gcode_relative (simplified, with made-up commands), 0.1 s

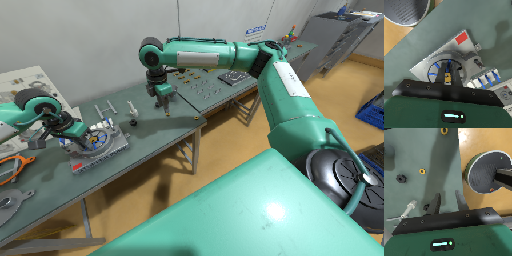R 547 -130 161, 0 0 -100, -99 -14 0, 38. L 565 204 84, 0 1 -100, 60 80 1, 14. Base. Camera 123 -36 521, 56 -31 -77, -48 -88 0

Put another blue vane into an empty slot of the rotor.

T2 G91 G1 X1.9 Y-0.5 Z6.9 A0.0 B0.1 C0.3 S13.9
